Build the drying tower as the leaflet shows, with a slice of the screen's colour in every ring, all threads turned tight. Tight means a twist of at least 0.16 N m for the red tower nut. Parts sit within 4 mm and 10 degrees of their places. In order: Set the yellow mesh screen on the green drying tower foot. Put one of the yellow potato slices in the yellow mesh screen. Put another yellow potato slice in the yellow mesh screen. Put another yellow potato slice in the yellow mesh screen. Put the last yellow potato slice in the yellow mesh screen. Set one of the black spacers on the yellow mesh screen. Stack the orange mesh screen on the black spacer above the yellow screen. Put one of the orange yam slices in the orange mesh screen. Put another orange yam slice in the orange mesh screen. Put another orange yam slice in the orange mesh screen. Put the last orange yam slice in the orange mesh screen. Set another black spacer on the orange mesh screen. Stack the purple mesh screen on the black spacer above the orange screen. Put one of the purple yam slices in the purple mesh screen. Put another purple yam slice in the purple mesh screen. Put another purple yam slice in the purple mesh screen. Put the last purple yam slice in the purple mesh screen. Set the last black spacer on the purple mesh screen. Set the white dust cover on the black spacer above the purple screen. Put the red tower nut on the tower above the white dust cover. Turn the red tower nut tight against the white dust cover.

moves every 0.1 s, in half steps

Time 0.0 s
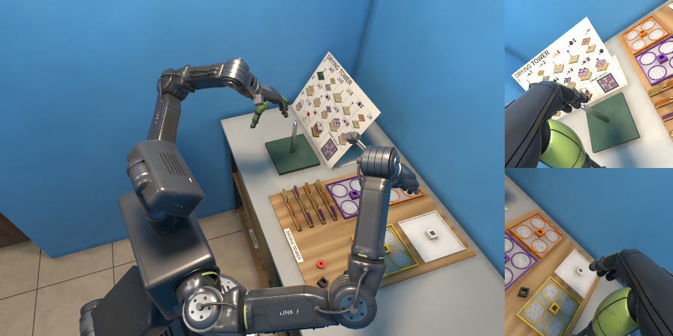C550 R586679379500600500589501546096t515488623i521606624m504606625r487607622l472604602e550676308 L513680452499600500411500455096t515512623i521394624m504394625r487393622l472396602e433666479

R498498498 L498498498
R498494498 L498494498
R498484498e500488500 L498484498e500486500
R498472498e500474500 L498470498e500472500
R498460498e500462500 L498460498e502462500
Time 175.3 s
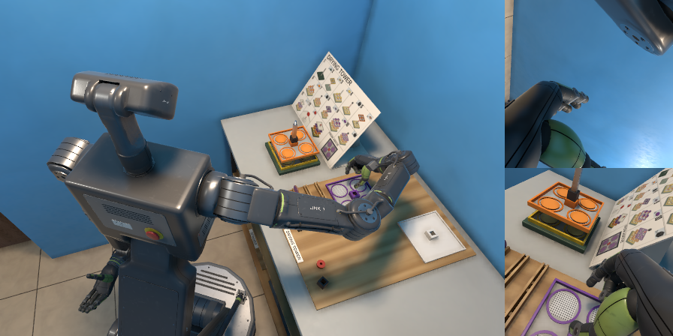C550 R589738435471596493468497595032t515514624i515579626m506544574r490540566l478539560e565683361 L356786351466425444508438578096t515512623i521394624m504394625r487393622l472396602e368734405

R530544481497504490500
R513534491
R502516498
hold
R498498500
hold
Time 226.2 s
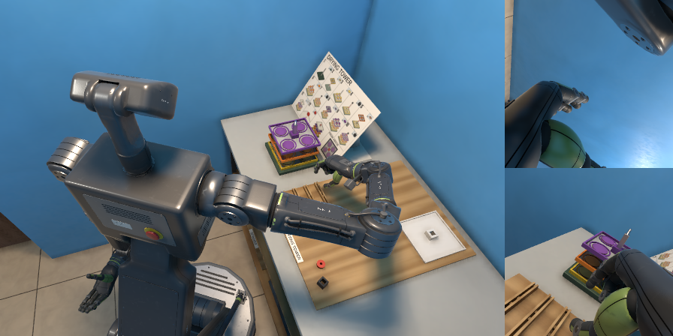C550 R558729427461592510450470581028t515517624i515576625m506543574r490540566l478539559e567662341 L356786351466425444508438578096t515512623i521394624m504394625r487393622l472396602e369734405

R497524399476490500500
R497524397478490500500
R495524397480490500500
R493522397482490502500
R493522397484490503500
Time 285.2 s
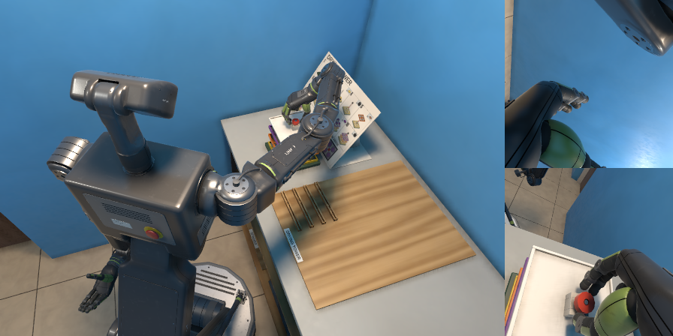C550 R539712487500600500400500505030t515524624i523569626m507569625r490540566l479539559e542663419 L356787351466425444508438578096t515512623i521394624m504394625r487393622l472396602e369734405

R498498500500502498500t500504501i500493500m500495500
R498498500500504498500t500504500i500493499m500494499
R500498498500504500500t500506500i500493500m500494500
R500498496500504500500t500502499i500498499m500499499
R500498496500506500500t501507498i499496498m499498498r500500499
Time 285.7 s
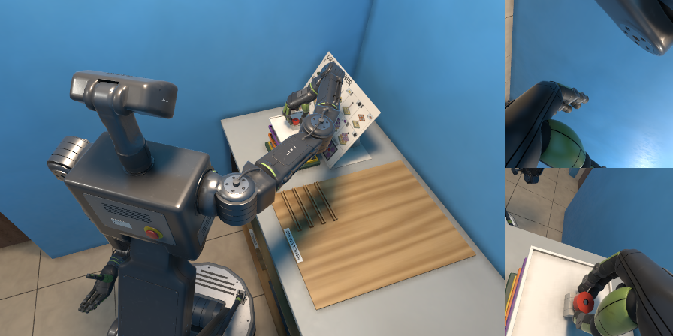C550 R538712487500600500400500508022t514526625i524563626m507564626r490540566l479539559e543663418 L356787351466425444508438578096t515512623i521394624m504394625r487393622l472396602e369734405

R500498496500510500500t502512497i499494498m499496498r500500497l501500498
R500498498500536500500t502515496i499492498m500494498
R500498498500564500500t502513497m500494498r500500497l501500497e563506427
R500496498502582500500r500500497 Le498500502
R500498498500592500500r500500497l501500498
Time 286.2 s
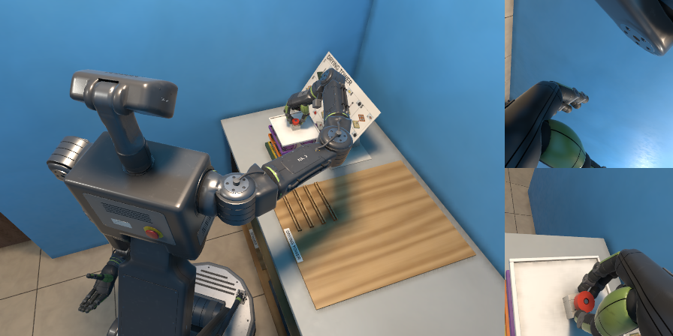C550 R539712487501600500412501548020t514528624i524563626m506564625r490540562l479539556e555664404 L356786351466425444508438578096t515512623i521394624m504394625r487393622l472396602e369734404

R500498498500594500500t503513497r500500497l500500498e547484426
R500498500502588500500 Le500500502
R500498500502582500500r500500497l500500498
R500498500500580500500
R500498498500578500500r500501498l500501498
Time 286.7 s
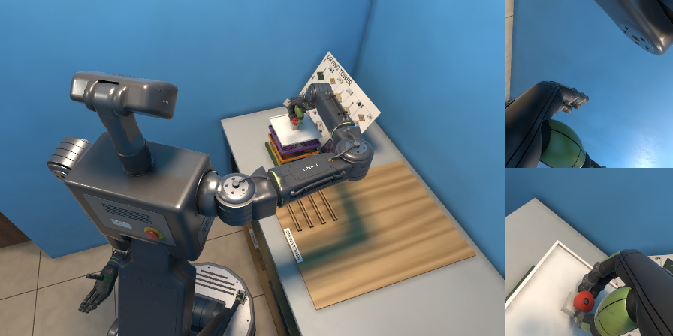C550 R539712487500600499473501596020t515528624i524563626m506563625r491539558l479539553e563659391 L356786351466425444508438578096t515512623i521394624m504394625r487393622l472396602e369734405

R500498498500576498500e498498498
R500498498500580498500
R500498498500588500500i498491497r499501499l500501499
R500498500500594500500
R502498500500600498500e469492559
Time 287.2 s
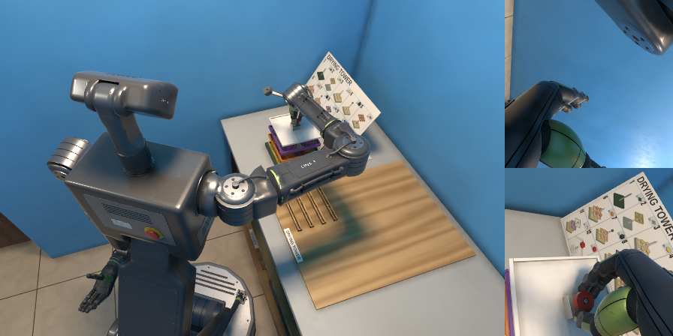C550 R539712487499600499548501588020t515528624i524563626m506563625r490541557l478541551e561658395 L356787351466425444508438578096t515512623i521394624m504394625r487393622l472396602e368734405

R502498498500606498500t502511497i499492498m500496499r500502499l500501499
R502498498500608498500t501510497i499493498m500497499
R500498498500606498500t501512497e441504577
R500498498500606498500t502514497m500496499
R500498496500606500500i499493498e430500570
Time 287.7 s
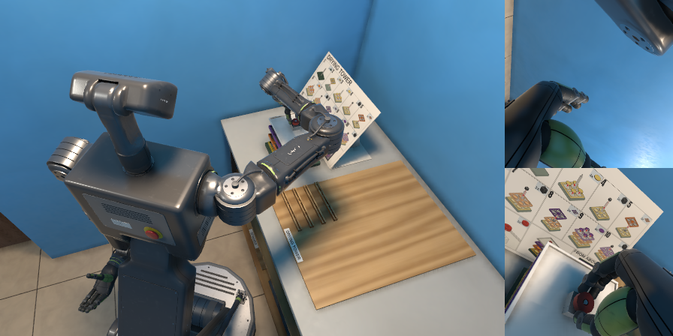C550 R539712487500600500598500519020t514527624i524562625m506563625r490543556l478542550e547659415 L356787351466425444508438578096t515512623i521394624m504394625r487393622l472396602e369734405

R500500496500606500500t503515496e422480565
R500498496500590500500t503513497i499494498m500497499e431470554
R500496496500550498500t502511497
Rt502510498
hold
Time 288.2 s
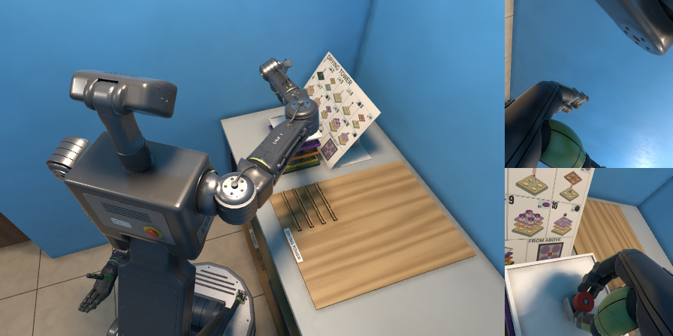C550 R538713487500600500587500450020t515527625i524563626m507563625r490543556l478542550e534655426 L356787351466425444508438578096t515512623i521394624m504394625r487393622l472396602e369734405

hold
R500498498500498500500t501506498i499497499m500498499
R500498498500496500500t500501500i500499500m499500500e500492498
R500498496500490500500t500499500i500502500m500502500e504484496
R500498498500480500500t500497500i500504500m500504500e511484491
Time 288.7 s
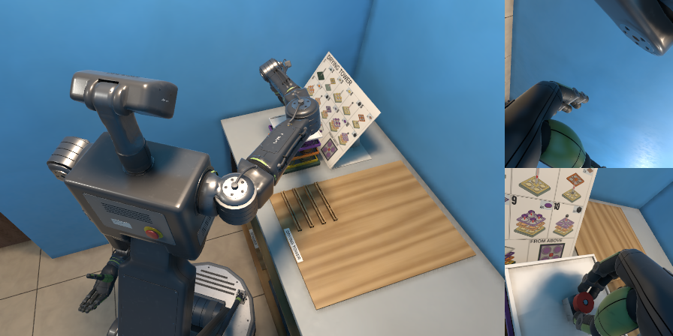C550 R539713487500600500588500453023t515526625i524563626m506563625r490543556l478542550e535653425 L356787351466425444508438578096t515512623i521394624m504394625r487393622l472396602e369734405

R500498498500448502500t500496500i500505500m501505500
R502498498500416502500e556476453
R502498496500398502500t500499500i500503500m500503500r500498503l500499501
R500498498500394500500t500501500r500498506l501498505
R498498500502396500500r500498506l500498504
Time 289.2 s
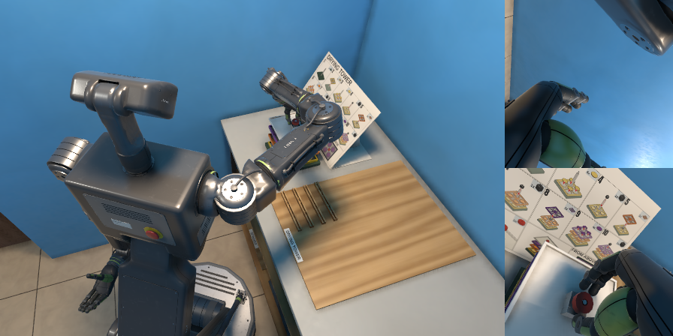C550 R539713487500600499597500526032t514523625i524569626m507569625r490541559l478541552e548649412 L356787351466425444508438578096t515512623i521394624m504394625r487393622l472396602e368734405

R498498500500396502500t501502500r500500502l501499506
R498498500500394502500r500500502
R498498500500396502500r500500502l501500504e542504431
R498498498502406502500l500500502
R500496500502414502500r500500502
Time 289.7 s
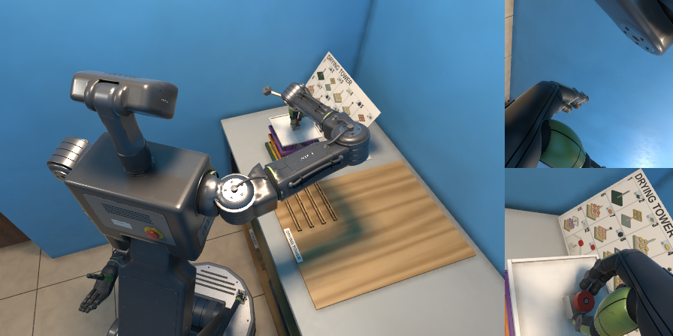C550 R539713487500600499535501594030t515524625i524569626m507570625r490540564l479539559e561650394 L356786351466425444508438578096t515512623i521394624m504394625r487393622l472396602e369734405

R500496500502420502500r500500502
R498496500502426502500r500500502
R498498500500430500500
R500496500500428500500
R498496500500424500500e490546519
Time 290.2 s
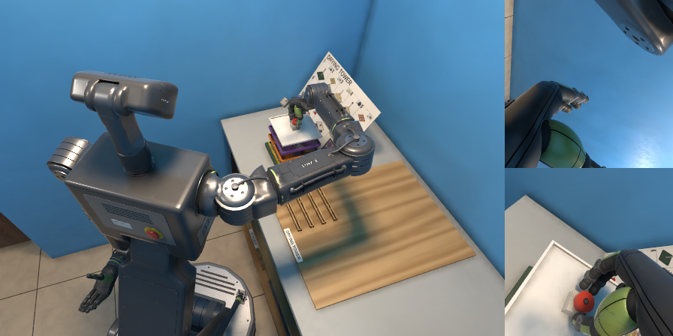C550 R539712487500600499467501594030t515524625i524569626m507570625r490540566l479539559e562655392 L356786351466425444508438578096t515512623i521394624m504394625r487393622l472396602e369734405

R498498498502420500500e485558531
R498500496500412500500e471554552 Le500500500
R498498498500402498500
R496498498502404500500
R496498498502414500500
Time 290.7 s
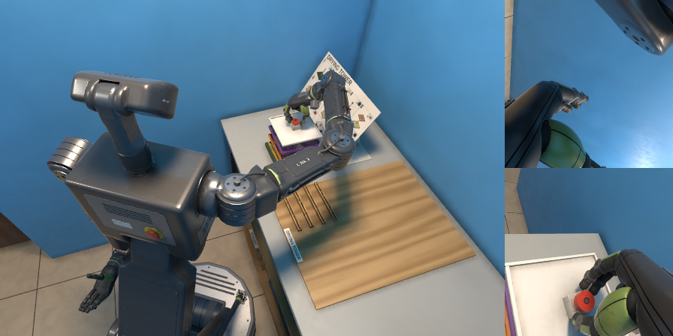C550 R539713487500600500412500548030t515524625i524569626m507570625r490540566l479539559e553666407 L356786351466425444508438578096t515512623i521394624m504394625r487393622l472396602e369734405

R498496498500426498500
R498494498500452498500
hold
hold
R502498496500500498500
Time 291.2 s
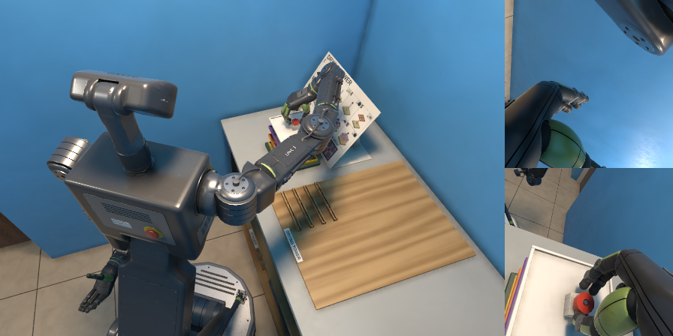C550 R538713487500600500400500505030t515524625i524569626m507570625r490540566l479539559e543664419 L356787351466425444508438578096t515512623i521394624m504394625r487393622l472396602e369734405

hold
Rt500506500i499494500m500495500
R498498500500502500500
R498498500500504500500t500506500i500494500m500495500
R498498498500504500500t500501500i500496500m499500500
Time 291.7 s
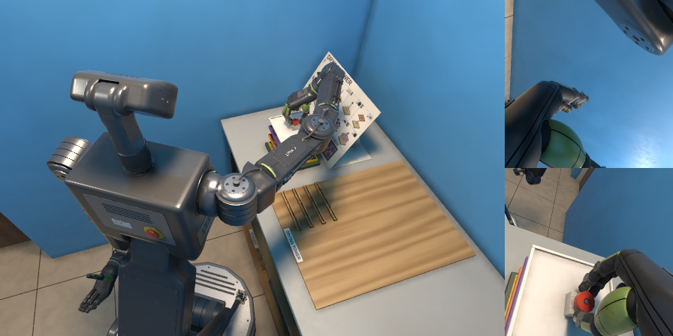C550 R539713487500600500400500506022t515528625i524564626m507566626r490540566l479539559e543664418 L356787351466425444508438578096t515512623i521394624m504394625r487393622l472396602e369734405

R498498498500504500500t500506498i500497499m499498499
R498498498500506500500t500511497i499496498m500495498r500500497l500500498
R500498498500512500500t501515496i499494498m500493498l501500497
R500498498500538498500m500494498r500500497
R498498498500566498500r500500497l501501498e567504426
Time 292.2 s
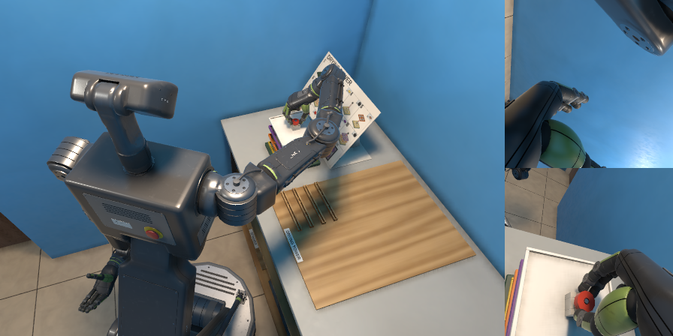C550 R539713487501600500402501521020t515530625i524563625m506565625r490540563l479539557e548665413 L356787351466425444508438578096t515512623i521394624m504394625r487393622l472396602e369734405

R498498498500584500500i499493498m500493498r500500497l500500498 Le500500500
R500498500500592502500r500500497l500500498
R500498500502594500500
R500498500502588500500r500501497l500501498
R500498500502582500500
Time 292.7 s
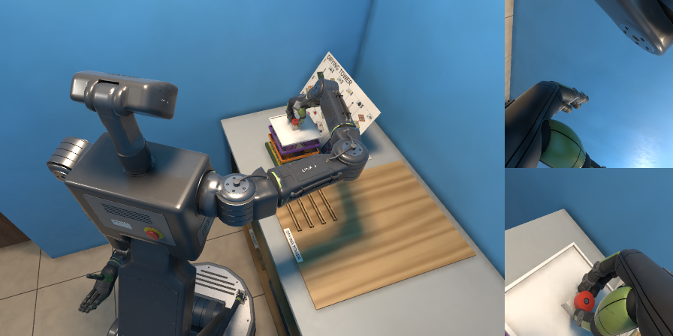C550 R539713487500600500448501585020t515530625i524563625m507565626r490540559l479540554e562663393 L356787351466425444508438578096t515512623i521394624m504394625r487393622l472396602e369734405

R500498500500580500500
R500498500500578500500t502514496i498494498r499501498l500501498
R500498500500580500500
R502498500500584500500
R502498500500590500500r500502499
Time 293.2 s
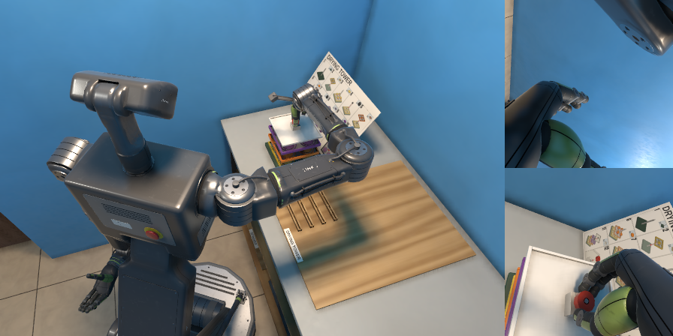C550 R539712487500600499518501598020t516530625i524563625m507565626r490542556l478542551e563660391 L356787351466425444508438578096t515512623i521394624m504394625r487393622l472396602e369734405

R502498500500596498500
R502498500500602498500
R502498498500606500500
R502498498500606500500e447500578
R502498498500606498500
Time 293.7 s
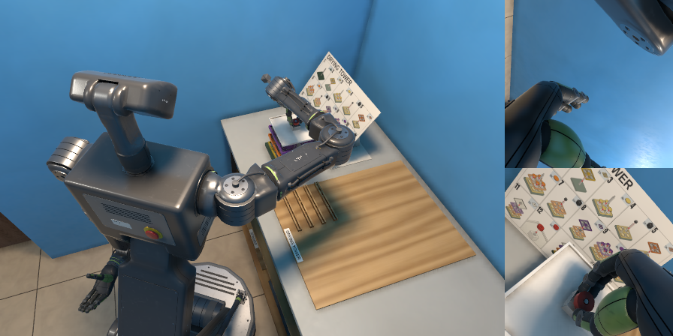C550 R539713487499600500590501543020t516529625i524563625m507564625r490543556l478542551e553661408 L356787351466425444508438578096t515512623i521394624m504394625r487393622l472396602e368734405

R502498496500606498500
R500500496500606500500e432488568
R501500494498606500500e422462565
R501498494498584500500e433466550
R500496496500542500500t500514496m499495498
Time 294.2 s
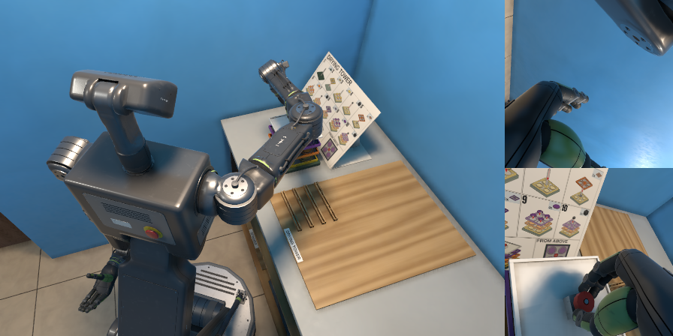C550 R538713487500600500589500454020t516529625i524563625m507564625r490543556l478542551e535656425 L356787351466425444508438578096t515512623i521394624m504394625r487393622l472396602e369734405

hold
hold
R500498496500496500500t500511497i499496499m500496498
R500498496500494500500t500504499i500499499m500499499e502490498
R500498496500490500500t500499500i500501500m500501500e504486496
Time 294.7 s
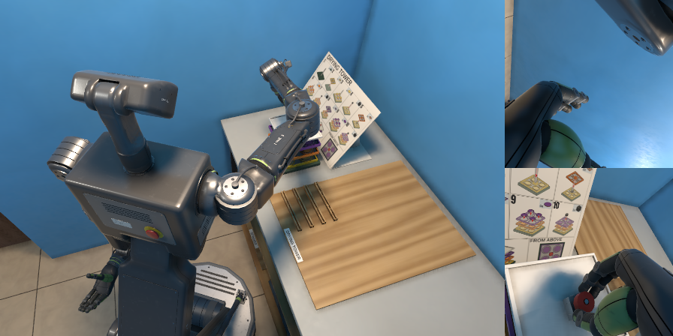C550 R539713487500600500587500451020t516529625i524563625m506564625r490543556l478542551e534655425 L356787351466425444508438578096t515512623i521394624m504394625r487393622l472396602e369734405

R500498496500482500500t500497500i500503500m500503500e511486491
R502498498500448500500t500496500i500505500m500505500
R502498498500412502500t499497500i500504500
R500498498500396502500e568478438
R500498498500394502500
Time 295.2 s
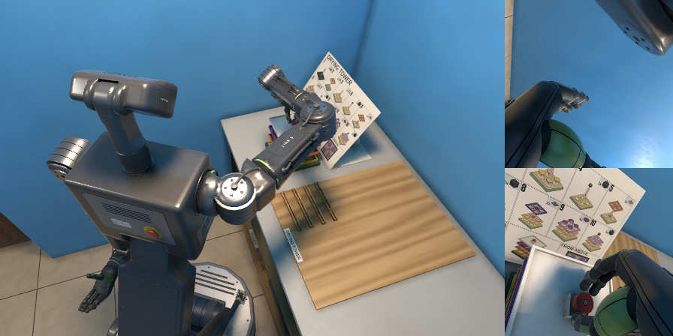C550 R539713487500600500600500506030t516524625i524568625m506569625r490543556l478542551e545651416 L356787351466425444508438578096t515512623i521394624m504394625r487393622l472396602e369734405

R498498498500396502500r500498504l500499501
R498498500502396500500r500499503l501498505
R498498500502394500500i500501500r500498507l500499504
R498498500500396502500t499501499r500500504l500499503
R498498498500406502500r500500504l500500502e531506443
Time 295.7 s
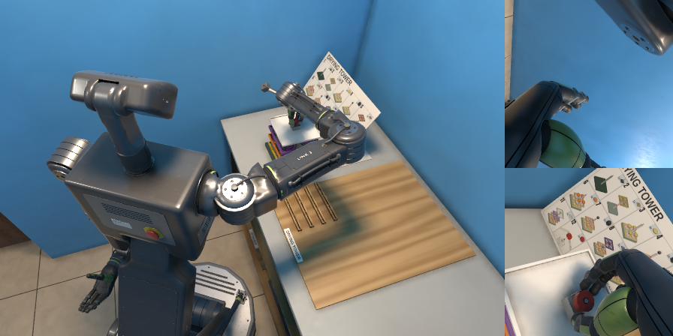C550 R539713487500600499550501586031t516524625i524569625m506570625r490541562l478540555e560652397 L356786351466425444508438578096t515512623i521394624m504394625r487393622l472396602e369734405

R500496500502414502500r500500502
R500496500502420502500r500500502l501500502
R498496502502424502500
R498498500500426500500r500499501l500500502
R500496500500426500500r500499501
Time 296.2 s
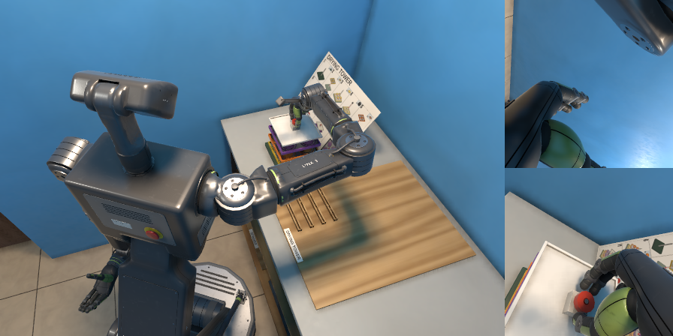C550 R539713487500600499479501598030t515524624i524569625m506570625r490541565l479540558e563655391 L356786351466425444508438578096t515512623i521394624m504394625r487393622l472396602e369734405

R498496500500424500500r500499501e490538519
R498496498502424500500e485550531
R498500496500416500500l501499501
R498500498500406500500
R496496500502406500500
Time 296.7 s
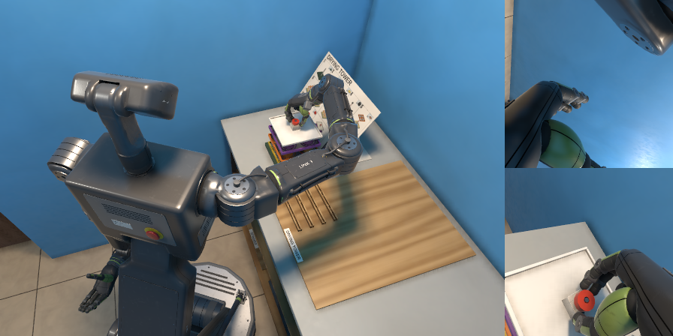C550 R539713487500600499417500556030t515524624i524569625m506570625r490540566l479539560e557664402 L356786351466425444508438578096t515512623i521394624m504394625r487393622l472396602e368734405

R496498498502416500500
R500498498500426498500
R500496496500450498500
R498496496500478498500
hold
